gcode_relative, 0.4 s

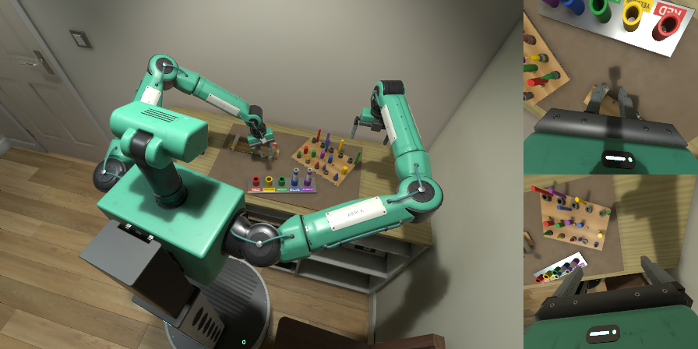R 649 -412 282, -1 0 -100, 18 -98 -1, 110. L 573 -21 82, 1 -26 -97, -54 81 -22, 30. Base. Camera -183 -379 1044, 53 27 -80, 44 -90 -1

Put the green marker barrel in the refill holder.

T2 G91 G1 X18.6 Y41.9 Z-5.6 A10.5 B-10.1 C-8.6 S29.8
